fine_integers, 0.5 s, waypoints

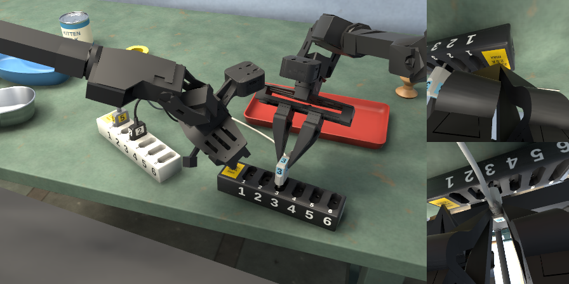R 364 -161 877, -70 7 -71, -9 -100 0, 13. L 360 -77 850, 40 -28 -87, 57 82 -1, 0. Camera -147 -268 1322, 71 32 -62, 39 -92 -2
36419,-16065,87691,-28673,1345,11819,1289,35975,-7709,84995,7818,25316,-2158,0

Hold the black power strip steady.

36292,-16193,87463,-28687,1384,11916,289,35975,-7709,84995,7819,25315,-2158,0
